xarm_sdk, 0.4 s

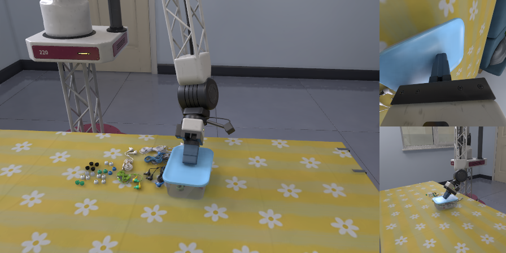R 638 540 75, 67 -9 -74, 73 -10 68, 0. Camera 1315 558 558, -87 -3 -49, -4 100 2
arm.set_servo_cartesian([637.5, 539.9, 74.9, 137.3, 0.0, 82.5])
arm.set_gripper_position(0)

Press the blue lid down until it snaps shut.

arm.set_servo_cartesian([615.7, 542.7, 126.7, 135.2, 0.2, 82.6])
arm.set_gripper_position(362)
